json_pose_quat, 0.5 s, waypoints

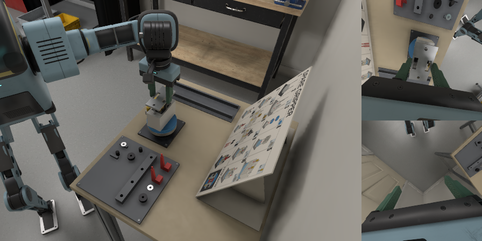R 429 -55 1186, 0 0 -100, 0 100 0, 110. L 349 497 1010, 0 1 -100, -84 -54 0, 49. Base. Camera 904 254 1554, -59 34 -74, 47 88 3
{"right": {"position": [0.429, -0.055, 1.186], "rotation": [0.000, 0.000, 1.000, 0.001], "gripper": 0.110}, "left": {"position": [0.349, 0.497, 1.010], "rotation": [0.004, -0.877, 0.480, 0.003], "gripper": 0.049}, "base": [0.000, 0.000, 0.000]}

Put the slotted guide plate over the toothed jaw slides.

{"right": {"position": [0.429, -0.054, 1.186]}, "left": {"position": [0.350, 0.497, 1.000], "rotation": [-0.003, -0.877, 0.480, -0.002], "gripper": 0.039}}
